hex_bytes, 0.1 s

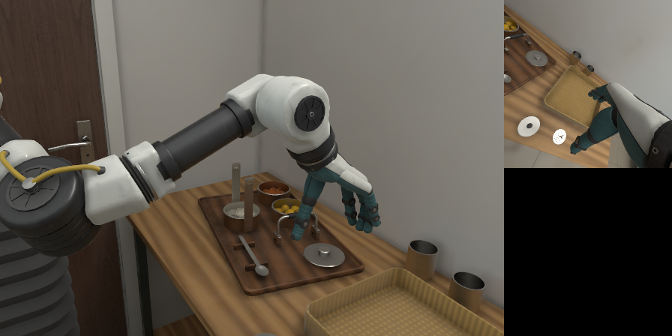R 127 321 565, -6 100 -3, 87 7 49, 96, tips 15 -12 123, 21 106 124, 4 106 125, -13 107 122, -28 104 102. Base. Camera 1434, 1 37 93, 100 -2 0

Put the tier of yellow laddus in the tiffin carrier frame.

8008008008008008000008008008008008008008008008008008008008008008008408128AB
